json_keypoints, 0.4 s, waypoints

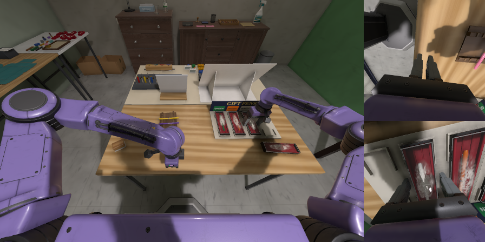R 573 -422 25, -1 1 -100, -1 100 1, 75. L 320 36 62, 0 0 -100, 100 -2 0, 14. Base. Head 0 52. Camera 126 -1 612, 62 0 -78, 0 -100 0
{"right": {"points": [573.8, -422.7, 145.3, 573.1, -469.7, 25.1, 572.0, -374.5, 25.6]}, "left": {"points": [319.2, 36.3, 182.2, 337.0, 35.5, 62.3, 302.6, 36.3, 62.2]}, "base": [0.0, 0.0, 0.000], "head": [-0.001, 0.901]}

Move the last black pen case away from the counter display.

{"right": {"points": [556.4, -441.9, 183.2, 563.6, -488.5, 63.0, 547.8, -394.6, 63.3]}, "left": {"points": [319.2, 36.7, 182.2, 337.0, 35.8, 62.3, 302.5, 36.6, 62.1]}}
